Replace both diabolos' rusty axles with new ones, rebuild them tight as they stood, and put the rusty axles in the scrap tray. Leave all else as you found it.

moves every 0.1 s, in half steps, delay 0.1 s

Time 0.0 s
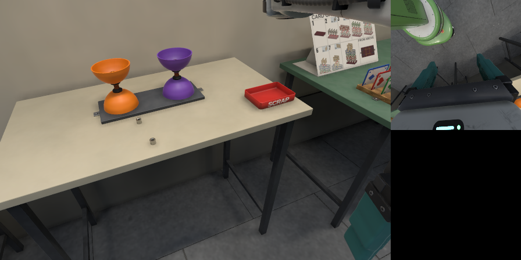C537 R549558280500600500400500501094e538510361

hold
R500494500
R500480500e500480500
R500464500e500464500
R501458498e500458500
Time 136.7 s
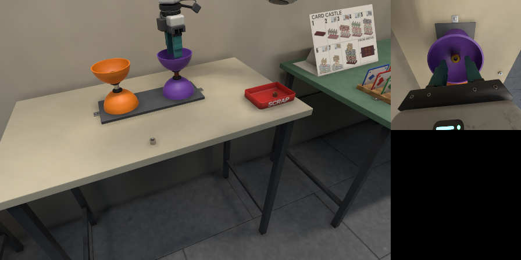C537 R478573459500600500552500414042e559520443

R499532497
R500516500
hold
hold
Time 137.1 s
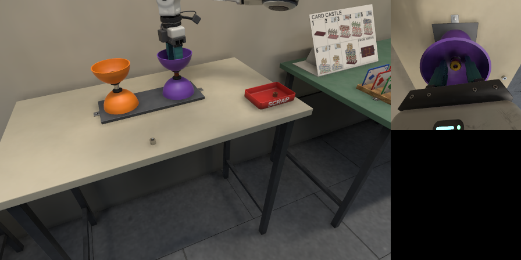C537 R477581459500600500552500414042e558523442

R500498500500500500460
R500498500500500500460
R500498500500500500460
hold
R501500498500500500462
hold
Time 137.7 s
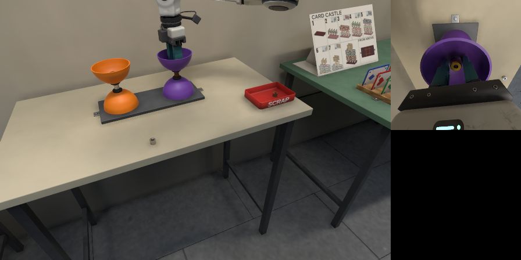C537 R477580459500600500552500414029e558523442

hold
hold
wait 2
R500500500500454500500
R500500500500410500500
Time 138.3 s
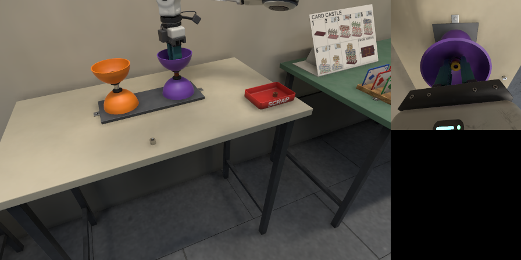C537 R477580459500600500555500416025e558523442

R500500500500394500500
R500500500500392500500
R501500498500392500500
R501500498500392500500
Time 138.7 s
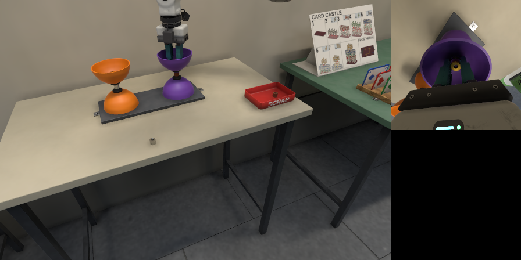C537 R477580459500600500598500480025e559518444

R501500498500392500500e500486504
R501500498500392500500
R501500498500392500500
R501500498500392500500
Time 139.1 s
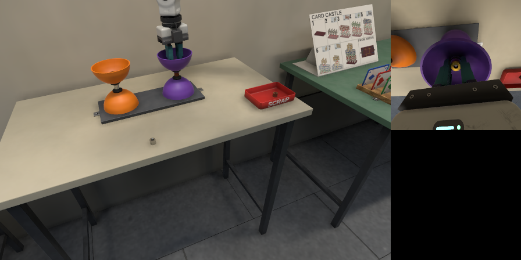C537 R477580459500600500583500556025e559514445

R501500498500390500500
R503500499500392500500
R503500499500392500500e501488503
R503500499500392500500
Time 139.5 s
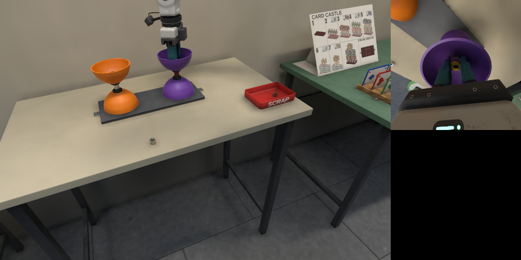C537 R477580459500600500517500599025e558510447

R503500499500392500500
R502500501500392500500
R502500501500392500500
R502500501500392500500e502494501
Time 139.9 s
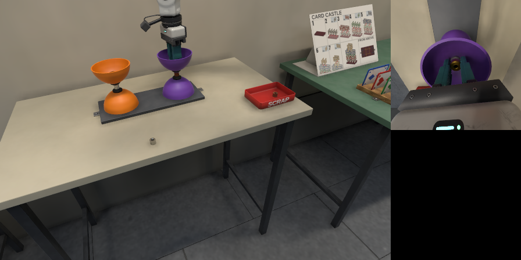C537 R477580459500600500441500581025e558507447

R502500501500392500500
R502500501500392500500
R502500501500392500500
R502500501500392500500
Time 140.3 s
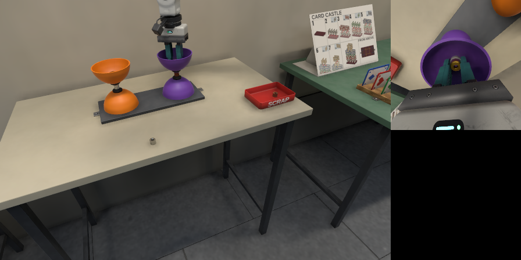C537 R477580459500600500401500513025e557505448

R502500501500392500500
R500500500500392500500
R500500500500392500500e497496501
R500500500500398500510
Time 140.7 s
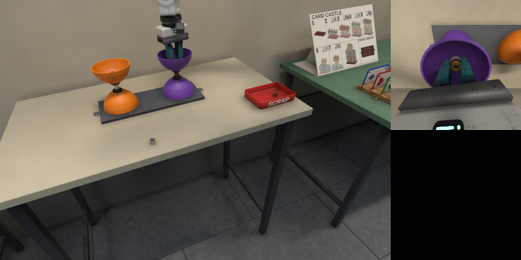C537 R477580459500600500422500438025e557502448

R502500501500436500508
R500500500500476500500
hold
R500498500
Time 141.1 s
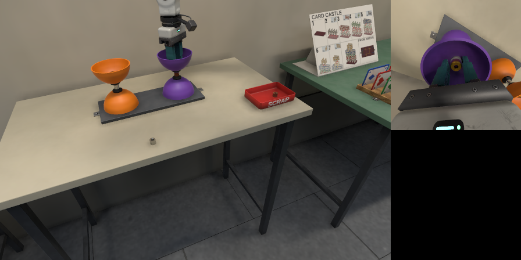C537 R477580459501600500451500413034e556501448

hold
hold
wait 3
R500500500500546500500
R500500500500592500500
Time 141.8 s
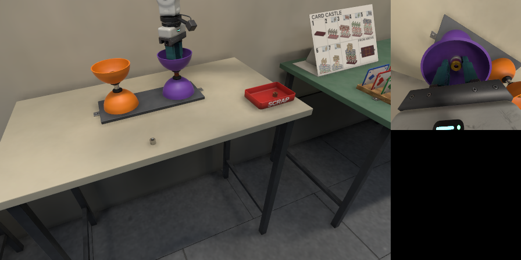C537 R477580459501600500451500413033e556501448

R500500500500610500500
R501500498500610500500e503516497
R501498498500610500500
R500498500500610500500
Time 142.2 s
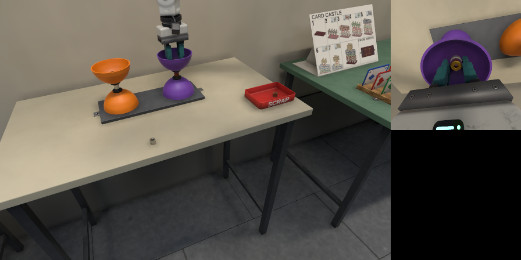C537 R478580459501600500405500469033e557503448

R500500500500612500500
R500500500500612500500
R500498500500610500500e503514497
R498498499500610500500
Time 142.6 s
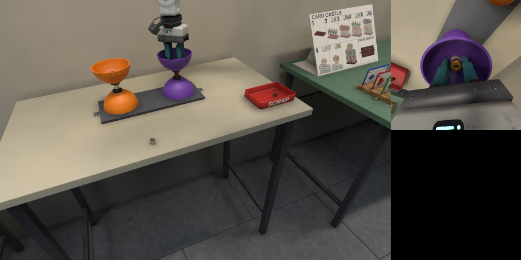C537 R478580459500600499413500549033e558505448

R498500499500612500500
R500500500500612500500
R502500501500610500500e504518495
R501500498501610498500
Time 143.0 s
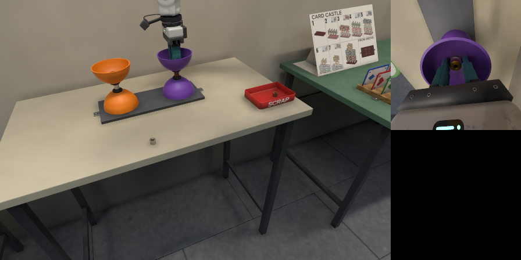C537 R477580459500600500477500597033e558508447

R501500498501610498500
R500498500500610500500
R500498500500612500500
R500500500500612500500e501522494
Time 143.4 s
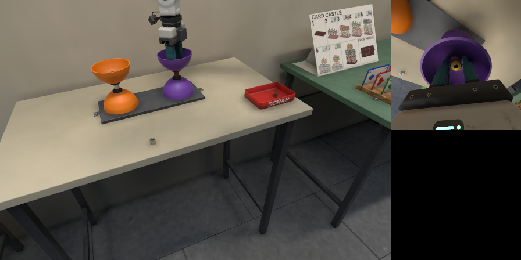C537 R477580459500600500555500584033e559511446

R500500500500610500500
R500500500500610500500
R501500498500610500500
R500498500501612498500
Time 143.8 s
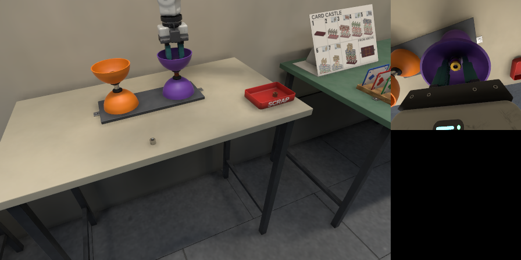C537 R477580459500600500599500516033e559515445

R500498500501612498500e497526492
R498500499500610500500
R501500498500610500500
R500498500500610500500
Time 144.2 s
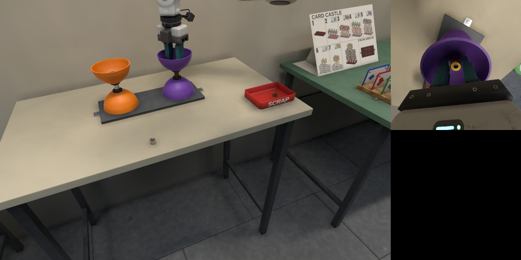C537 R477580459500600500579500439033e559521443

R500500500500610500500
R500500500500604500500
R501500498500566500500
R501500498
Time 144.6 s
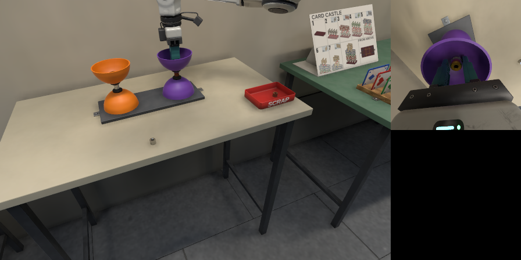C537 R477580459500600500511500401033e558525441

R500498500500504500500
R500498500500500500467
hold
R500500500
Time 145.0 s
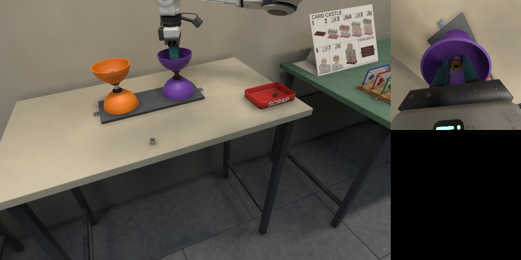C537 R478580459500600500500500400033e558526441

hold
hold
hold
R500500500500492500500
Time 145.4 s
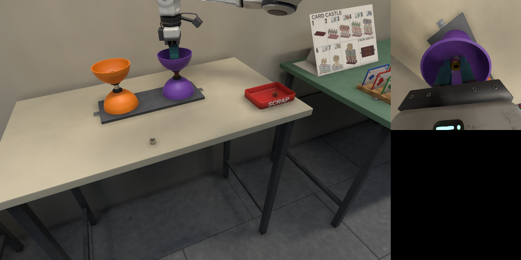C537 R477580459500600500500500400024e558526441

R500500500500454500500
R500498500500412500500
R500498500500392500500
R500498500500388500500
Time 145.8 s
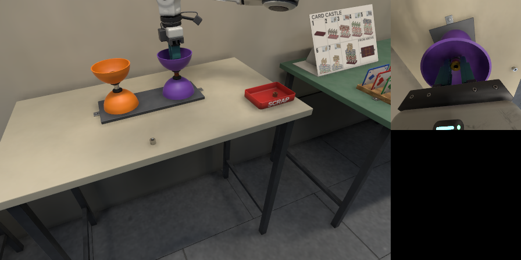C537 R477580459500600500542500409024e558523442

R500498500500388500500
R501498498500388500500e502482505
R501498498500388500500
R501498498500388500500
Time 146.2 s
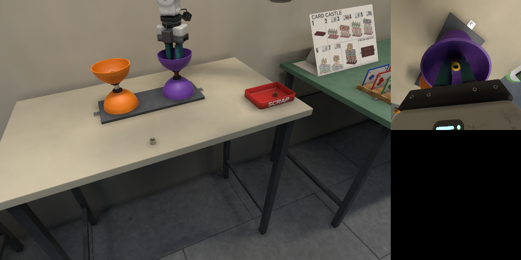C537 R477580459500600500595500470024e559518444

R501498498500388500500
R501498498500388500500
R501498498500386500500
R501498498500386500500
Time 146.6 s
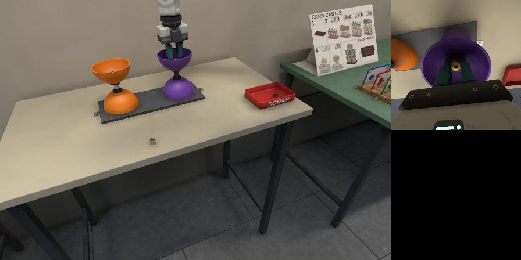C537 R477580459500600500586500551024e559514445

R501498498500388500500e501490503
R503498499500388500500
R503498499500388500500
R503498499500388500500
